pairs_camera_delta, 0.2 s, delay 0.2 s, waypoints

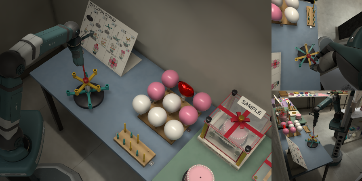R -273 -159 1651, -3 -2 100, 3 100 3, 9, tips 15 30 125, 16 61 125, 7 45 62. Base. Camera 1597, 1 -58 -82

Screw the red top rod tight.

position x=+2 y=-1 z=+2 rotation rx=+0.2 ry=-15.6 rz=-22.0 grip=+1 thumb thumb_x=+0 thumb_y=-1 thumb_z=+0 index index_x=+0 index_y=+1 index_z=+0 middle middle_x=+0 middle_y=+0 middle_z=+0 | base forward=+0 left=+0 turn_left=+0.0
